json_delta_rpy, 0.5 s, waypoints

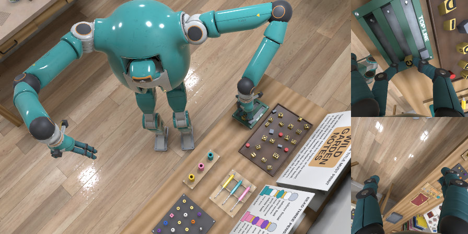R 529 -228 339, 0 0 -100, 0 100 0, 126, tips 0 -75 146, 12 74 147, -12 74 147. L 254 443 42, 6 6 -100, 92 39 8, 56, tips 0 14 145, 12 -104 128, -12 -14 148. Base. Camera 910 274 1361, -45 -11 -89, 0 99 -12

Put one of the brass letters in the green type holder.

{"right": {"position": {"x": -0.1, "y": -0.1, "z": 0.1}}, "left": {"position": {"x": 3.6, "y": -0.9, "z": -5.5}, "rotation": {"roll": -2.3, "pitch": 2.0, "yaw": 0.0}, "grip": 0.33, "thumb": {"thumb_x": 0.0, "thumb_y": -6.5, "thumb_z": -2.4}, "index": {"index_x": 0.0, "index_y": 0.5, "index_z": 0.5}, "middle": {"middle_x": 0.0, "middle_y": 8.8, "middle_z": -3.2}}, "base": {"forward": 0.1, "left": 0.2, "turn_left": 0.0}}
